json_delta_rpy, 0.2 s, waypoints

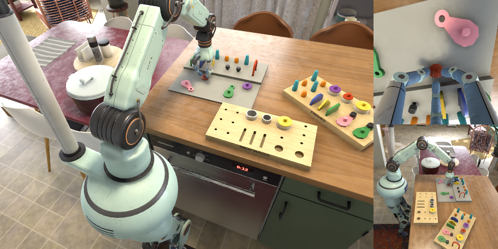R 579 -7 965, 0 0 -100, 62 79 0, 26, tips 0 -21 147, 18 11 146, -18 11 146. Base. Camera -344 -430 1690, 59 35 -73, 45 -89 -6

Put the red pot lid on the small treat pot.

{"arm": {"position": {"x": 0.1, "y": 0.1, "z": -8.0}, "rotation": {"roll": 0.0, "pitch": -0.1, "yaw": 0.0}, "index": {"index_x": 0.6, "index_y": 0.2, "index_z": 0.0}, "middle": {"middle_x": -0.1, "middle_y": 0.1, "middle_z": 0.0}}, "base": {"forward": 0.1, "left": 0.0, "turn_left": 0.0}}
